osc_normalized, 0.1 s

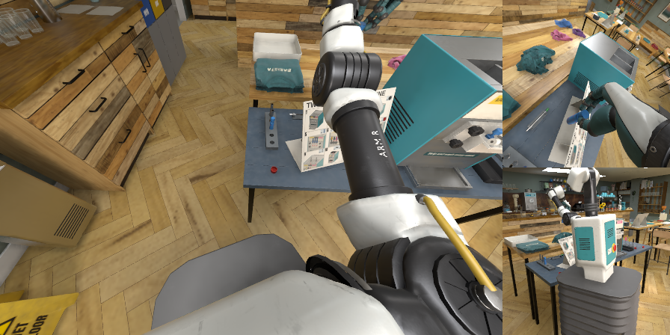R 572 -547 1197, 22 1 -98, -18 -98 -5, 13, tips 15 33 124, 23 59 125, 6 61 125, -10 43 56, -22 42 51. Base. Head -20 52. Camera 106 -30 1363, 51 -21 -84, -34 -94 3

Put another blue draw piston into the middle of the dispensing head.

[-0.011, -0.031, 0.058, 0.005, -0.010, -0.024, 0.99, 0.000, 0.000, 0.000, 0.000, 0.000, 0.000, 0.000, 0.000, 0.000, 0.000, 0.000, 0.000, 0.000, 0.000, 0.000, 0.000, 0.000, 0.000, 0.000, 0.000]
